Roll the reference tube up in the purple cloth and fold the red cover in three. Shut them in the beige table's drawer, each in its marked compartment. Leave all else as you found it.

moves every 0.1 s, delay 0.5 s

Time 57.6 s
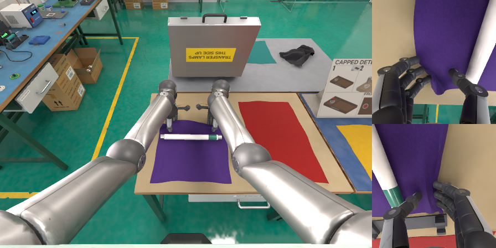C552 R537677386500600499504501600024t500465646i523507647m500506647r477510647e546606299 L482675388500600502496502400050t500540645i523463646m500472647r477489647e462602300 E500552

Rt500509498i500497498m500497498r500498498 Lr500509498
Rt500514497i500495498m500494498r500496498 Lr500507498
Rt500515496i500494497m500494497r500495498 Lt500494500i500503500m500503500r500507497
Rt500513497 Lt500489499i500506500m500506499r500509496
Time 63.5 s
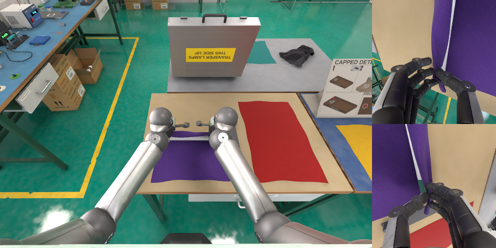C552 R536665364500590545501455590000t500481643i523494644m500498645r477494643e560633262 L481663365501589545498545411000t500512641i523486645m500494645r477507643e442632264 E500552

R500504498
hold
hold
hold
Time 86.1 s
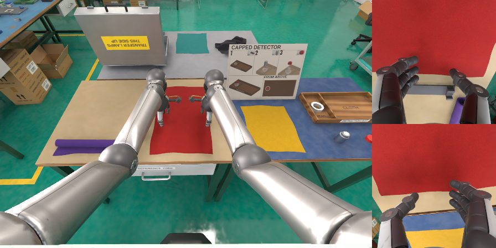C552 R528666386499600500502500600064t500458645i523540647m500540647r477541647e545606298 L472662388500600500498500400064t500542645i523460647m500460647r477460646e456606298 E500552

R498509499 L499509498
R500507499 L501508498
R501507498 L501507499
L500504498
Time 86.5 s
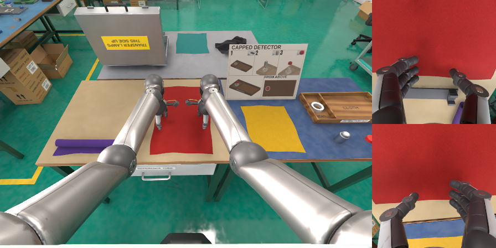C552 R525672387500600500501500600064t500458645i523540647m500540647r477541647e544604299 L469670388500600500499500400064t500542645i523460647m500460647r477460646e456606298 E500552

Lm500499500
Rr500499499
Lm500499500
Rt500502500i500498500m500498500 Lt500498500i500502500m500501500r500501500
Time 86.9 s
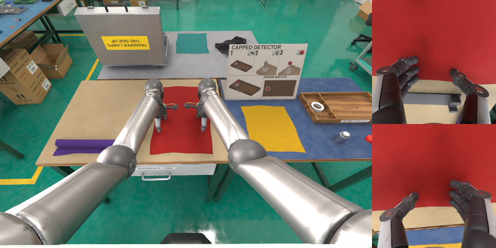C552 R523677387500600501501499600064t500458645i523540647m500540647r477541647e542603300 L468675388500600501499501400064t500542645i523460647m500460647r477460646e455607298 E500552

R500501499t500505500i500495500m500495500r500496500 L499501498499501500500t500495500i500505500m500505500r500505500
R500501499500501500500r500495500
Ri500495500m500495500 L500501498500501500500t500495500i500505500m500505500
Rt500505500i500495500m500495500r500495500 L500501497t500495500i500505500m500505500r500505500
Rt500501500i500495500m500495500r500495500 Lt500495500i500505500m500505500
Ri500495500m500495500r500495500 Lt500495500i500505500m500505500r500505500
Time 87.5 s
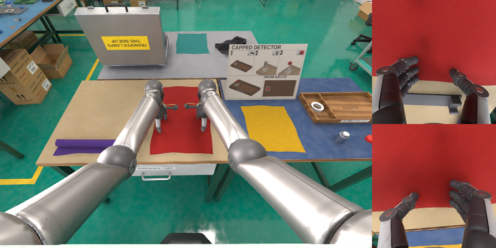C552 R524677388500600501501499600064t500459645i523540647m500540647r477540646e542603301 L468675388500600501499501400064t500542645i523460646m500461646r477460646e455607298 E500552

R501501498i500495500m500494500r500495500 Lt500495500i500505500m500505500r500505500
Ri500494500r500495500 Lt500495500i500505500m500505500r500505500
Ri500494500m500494500r500495500 Lt500495500i500505500m500505500r500505500
Ri500494500m500494500r500495500 Lt500495500i500505500m500505500r500505500
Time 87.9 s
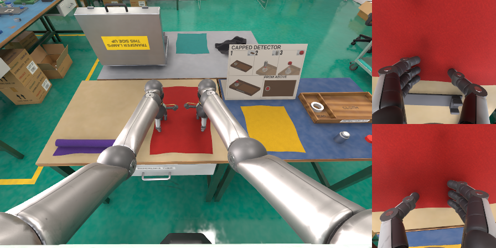C552 R523677388500600500502500600060t500460645i523535647m500537647r477536646e542602301 L468675388500600502498502400056t500538645i523464647m500464647r477463646e455607298 E500552

Ri500494500m500494500r500495500 Lt500495500i500505500m500505500r500505500
Ri500494500m500494499r500495500 Lt500494500i500505500m500505500r500505500
Ri500494500m500493499r500495500 Li500505500m500506500r500505500
Ri500494500r500494500 Lt500494500i500505500m500506500r500505500
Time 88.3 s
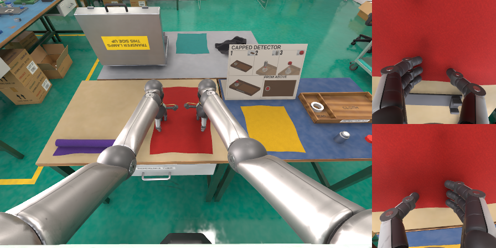C552 R523677388500600501502499600057t500459645i523529647m500533647r477531647e542602301 L468675388500600502498502400049t500535645i523468647m500469647r477467646e455607298 E500552

Ri500494500m500495500 Lt500494500i500505500m500506500r500505500
Ri500494500m500495500r500494500 Lt500494499i500505500m500507499r500505500
Ri500494500m500495500r500498499 Lt500494499i500505500m500507499r500505500
Ri500494500m500495500 Lt500494500i500505500m500502499r500505500
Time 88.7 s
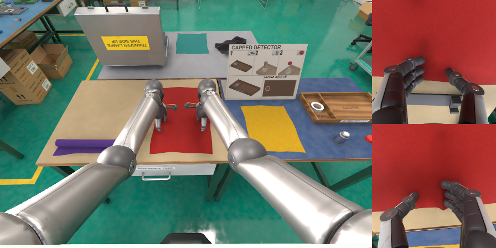C552 R523677388500600501502499600053t500459645i523522647m500530647r477527647e542602301 L468675388500600501498501400043t500533645i523473647m500473647r477471647e455607298 E500552

Ri500494499m500495500 Lt500495500i500505500r500505500
Ri500493499m500495500 Lt500495500i500505500r500505500
Rm500495500 Lt500495500i500505500r500506500
Ri500494500m500495500 Lt500495500i500505500r500502500
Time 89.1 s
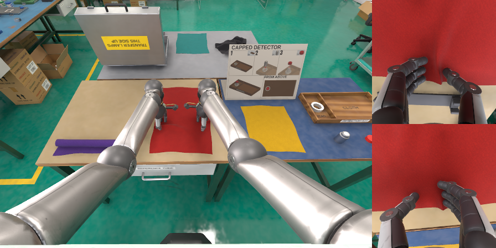C552 R523677388500600501501499600046t500459645i523515647m500523647r477526647e542602301 L468675388500600502498502400034t500527645i523479647m500475647r477476647e455607298 E500552

Rt500499500i500495500m500495500 Lt500495500i500506500r500501499
Ri500495500m500494500 Lt500495500i500506500
Ri500494499m500494499 Lt500494500i500506500
R501502497500500500500m500494499 Li500507499
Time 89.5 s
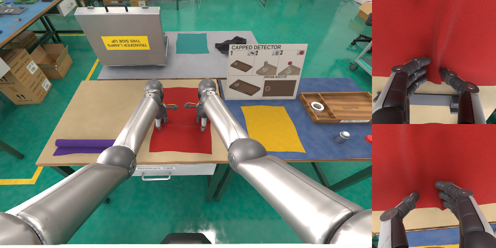C552 R523677388500600501502499600040t500460645i523510647m500517647r477525647e542602301 L468675388500600502498502400028t500522645i523485647m500477647r477479647e455607298 E500552

Rm500494499 Lt500494500i500502499
Rm500494500 Lt500494500
Rt500502500m500498499 Lt500494499
R501502496t500508500i500497499m500495498r500497500 Lt500494500
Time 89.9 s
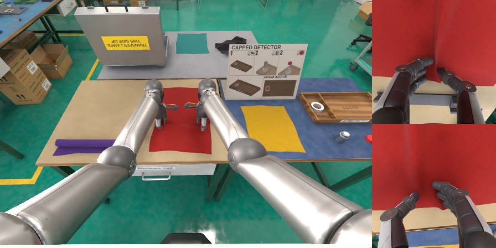C552 R523677388500600501502499600036t500460645i523505647m500513647r477525646e542602301 L468675388500600502498502400023t500518645i523490647m500477646r477479647e455607298 E500552

Rt500513499i500495498m500492497r500494499 Lt500496499i500502500m500501500r500501500
Rt500514497i500494497m500491496r500493498 Lt500492496i500505498m500504499r500504499
Rt500514497m500492497r500493498 Lt500487493i500507497m500507498r500507498
Rt500512498m500494498r500494499 Lt500487493i500507497m500507498r500507498
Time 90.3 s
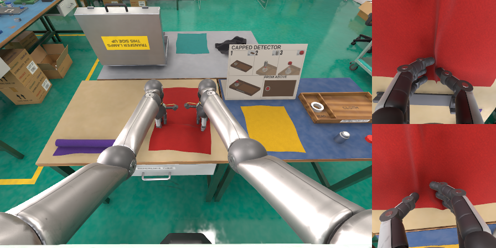C552 R524677388500600501502499600035t500459645i523500646m500511648r477525646e542602301 L468675388500600501498501400018t500512645i523492647m500477646r477480646e455607298 E500552

Rm500495500 Lt500491496
Rt500508499i500499500m500496500r500496500
Rt500507499m500495499r500497500 Li500504499
Rt500506499m500495499r500496500 Lm500503500
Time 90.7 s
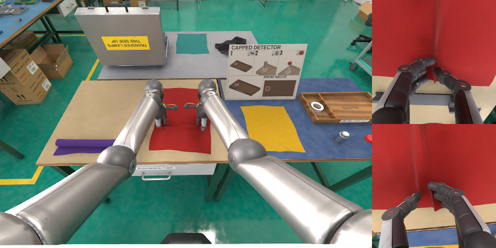C552 R524677388500600501502499600023t500466644i523496645m500506645r477520646e542602301 L468675388500600501498501400014t500509645i523494646m500478646r477481646e455607298 E500552

Rt500505499m500495499 Lt500495498r500501500
Rt500504499m500495499r500497500 Li500505499
Rt500504499r500497500 Lm500504499r500502500
Lt500494497i500505498
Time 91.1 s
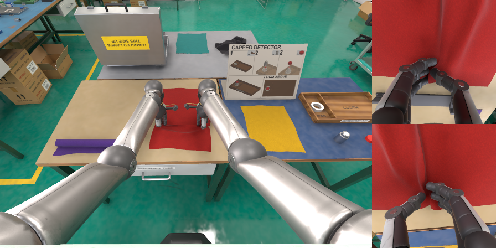C552 R524678388500600500502500600008t500475643i523494643m500500645r477514645e542602301 L468675388500600501498501400001t500501641i523497645m500482645r477487645e455607298 E500552

Rt500504499r500498500
Li500505498
R500497498 L500497497
R499489499501500500500r500499500 L501490494501500500500
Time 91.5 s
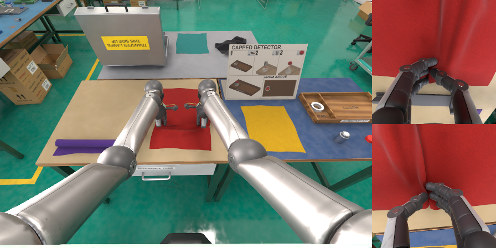C552 R524678388500600501502499600001t500480642i523494644m500498645r477510645e542603300 L468675388500600501498501400001t500501642i523497646m500482646r477488645e455607297 E500552

R499482499502499500500t500503500 L501483491502499500500r500501500
R500478497503499500500r500499500 L501479489503499500500t500495498m500505499
R500476495504500500500 L501477488503500500500
R500479493504500500500t500496503i500506503m500503502r500502502 L501480488503500500500i500501500r500501500
R501489495t500499503r500499502 L501489493
R501497498t500500502i500510502m500507501 Lt500496498i500501500
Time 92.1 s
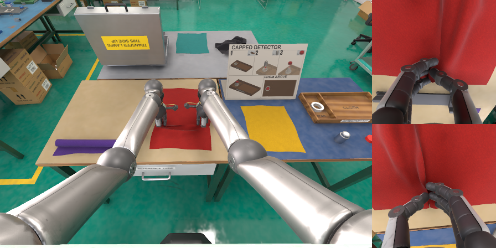C552 R523676388500600501502499600000t500482642i523494644m500496645r477508645e542603299 L468673387500600502498502400000t500499641i523500645m500482646r477489645e455609296 E500552

Rt500503501i500507501r500496500 Lm500507499r500501500
Rt500505500 Li500501500m500507498
Rt500505500 Lt500496498
Rt500505500r500499500 Lt500495498r500501500
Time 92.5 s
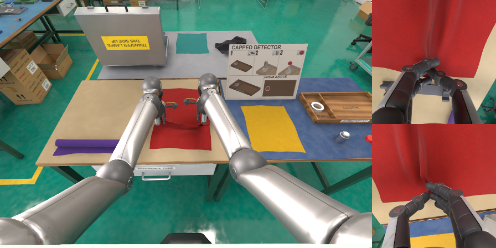C552 R523667387500600507501493600000t500482643i523494644m500497645r477507645e544609295 L469664383500600507499507400000t500498641i523502644m500481646r477490645e453615289 E500552

Rt500505500
Rt500505500 Li500501500m500507498
Rt500503500i500505500m500505500r500505500 Lm500508498
Rt500498500i500508500m500508500r500508500 Lr500501500
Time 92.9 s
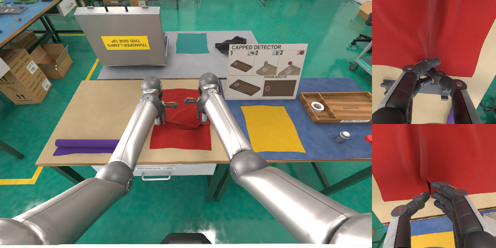C552 R523666386500600507501493600003t500483645i523503646m500503646r477505646e544609295 L469664382500600507499507400000t500498641i523503644m500482647r477491645e453616289 E500552

R500500498499501500500t500494500i500511500m500511500r500511500
R500501498t500490500i500512500m500512500r500512500 Lt500495498i500501500
R500502498499500500500t500488500i500512500m500512500r500512500
R501502498499499500500t500487500i500512500m500512500r500512500 Lm500509497
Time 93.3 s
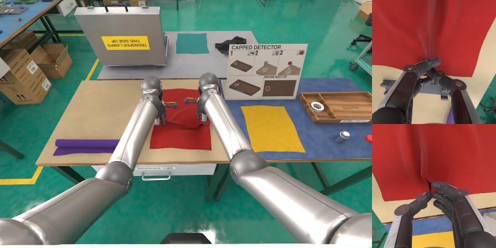C552 R523666386500600507501493600000t500488645i523504646m500504647r477504646e544609295 L469664382500600507499507400000t500497641i523504644m500481647r477491645e453616289 E500552

R501501498t500487500i500512500m500512500r500512500 Lt500495497r500501499
R501501497t500487500i500512500m500512500r500512500 Li500501499
R500501497499500500500t500488500i500512500m500512500r500512500
R500502498t500488500i500512500m500512500r500512500 Lr500501500
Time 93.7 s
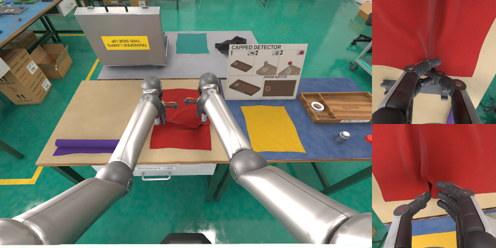C552 R523667386500600506502494600013t500484645i523514646m500515646r477514646e544609295 L469664382500600507499507400000t500497641i523504644m500481647r477492645e453616289 E500552

R500501498499500500500
R501501498
R500501498499500500500
R500501498
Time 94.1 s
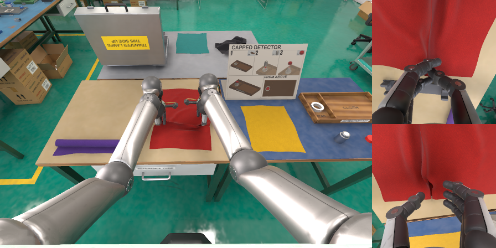C552 R523668386500600505501495600041t500470645i523528646m500529647r477529646e544609295 L469664382500600507499507400000t500497641i523505644m500481647r477493644e453616289 E500552

R500501498499500500500
R501501498
R500501498
R500503498
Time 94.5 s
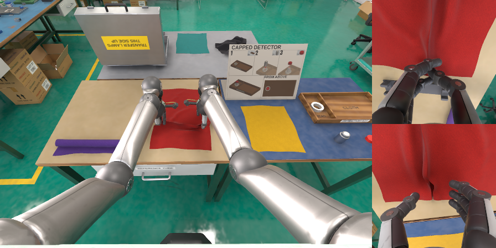C552 R523669385500600503501497600063t500460645i523539646m500540647r477540646e544608296 L469664382500600507499507400000t500497641i523506643m500481647r477493644e453616289 E500552

R500505498
R501506498499500500500
R500506498
R500506499
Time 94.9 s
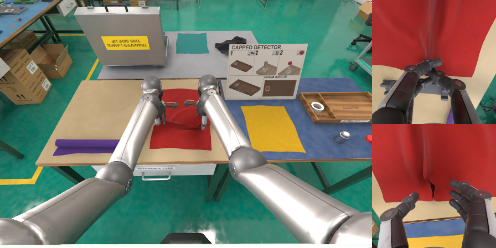C552 R523670385500600501501499600064t500459645i523540646m500540647r477540646e543608296 L469664382500600507499507400000t500497641i523506643m500481647r477493644e453616289 E500552

R500507499
R500508499
R500509498
R500506498
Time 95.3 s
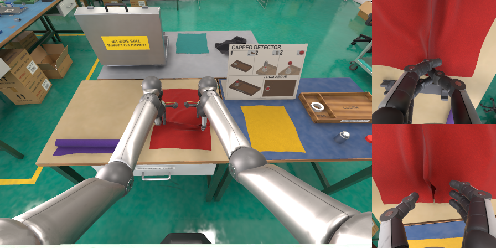C552 R523672385500600501501499600064t500459645i523540646m500540647r477540646e543607297 L469664382500600507499507400000t500497641i523506643m500481647r477493644e453616289 E500552

hold
Rt500499500
hold
Rt500501500i500499500m500499500r500499500
